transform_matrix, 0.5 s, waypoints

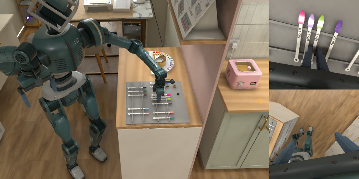R 375 -300 506, 0 0 -100, 0 -100 0, 110. L 447 404 27, 0 0 -100, 70 -71 -1, 13. Base. Camera 1137 -554 1191, -51 53 -68, 73 68 -1
right matrix: 1.000 0.000 0.000 0.375 0.000 -1.000 0.001 -0.300 0.000 -0.001 -1.000 0.506; gripper: 0.110
left matrix: 0.714 0.700 -0.003 0.447 0.700 -0.714 0.004 0.404 0.001 -0.006 -1.000 0.027; gripper: 0.013
base: 0.000 0.000 0.000

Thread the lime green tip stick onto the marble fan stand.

left matrix: 0.715 0.699 0.001 0.447 0.699 -0.715 0.001 0.404 0.001 0.000 -1.000 0.027; gripper: 0.000
